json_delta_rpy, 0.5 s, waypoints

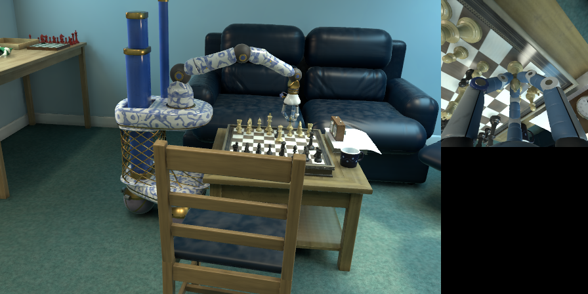R 662 117 130, -1 0 -100, 99 16 -1, 10, tips 0 -11 146, 12 7 146, -12 8 146. Base. Camera 471 -2176 839, -8 93 -36, 99 10 3

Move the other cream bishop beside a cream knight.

{"arm": {"position": {"x": -2.7, "y": 1.0, "z": -10.3}, "rotation": {"roll": 0.1, "pitch": -0.1, "yaw": 0.0}, "grip": 0.00, "thumb": {"thumb_x": 0.0, "thumb_y": 6.9, "thumb_z": -3.8}, "index": {"index_x": -9.4, "index_y": -5.5, "index_z": -4.7}, "middle": {"middle_x": 9.2, "middle_y": -5.8, "middle_z": -4.7}}, "base": {"forward": 0.2, "left": 0.1, "turn_left": 0.0}}
